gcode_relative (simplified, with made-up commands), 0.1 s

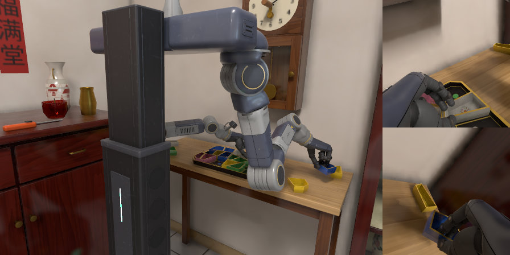R 545 -341 76, 15 -16 -98, 68 -70 22, 0, tips 15 40 124, 24 53 126, 6 55 125, -9 41 57, -21 41 52. L 513 -40 64, 15 -46 -88, -96 16 -24, 12, tips 15 -33 124, 24 -60 125, 6 -61 125, -10 -40 66, -22 -39 60. Base. Camera -550 -532 452, 77 60 -22, 62 -79 1

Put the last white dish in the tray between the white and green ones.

T1 G91 G1 X-6.2 Y23.6 Z0.6 A0.0 B0.0 C2.0 S0.0
T2 G91 G1 X0.7 Y25.2 Z0.5 A0.7 B0.1 C3.3 S12.5
